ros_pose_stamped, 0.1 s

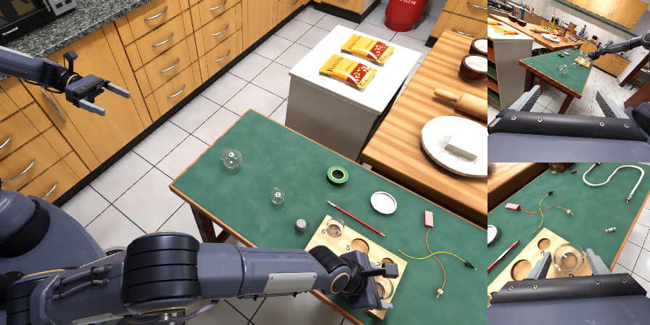R 564 -667 43, 49 -51 -71, -72 -69 0, 69. L 468 188 162, 34 -91 -23, -87 -39 28, 110. Base. Camera 237 -561 774, 42 41 -81, 67 -74 -2
right_pose: {position: {x: 0.5636, y: -0.6669, z: 0.0434}, orientation: {x: 0.850, y: -0.363, z: 0.353, w: 0.149}}
right_gripper: {position: 0.0688}
left_pose: {position: {x: 0.4677, y: 0.1881, z: 0.1621}, orientation: {x: 0.702, y: -0.347, z: 0.453, w: 0.427}}
left_gripper: {position: 0.1100}
base: {forward: 0.0000, left: 0.0000, turn_left: 0.000}

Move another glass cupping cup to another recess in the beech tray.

right_pose: {position: {x: 0.5618, y: -0.6651, z: 0.0531}, orientation: {x: 0.849, y: -0.363, z: 0.353, w: 0.149}}
left_pose: {position: {x: 0.4676, y: 0.1881, z: 0.1621}, orientation: {x: 0.702, y: -0.347, z: 0.453, w: 0.427}}
base: {forward: -0.0002, left: -0.0003, turn_left: 0.001}
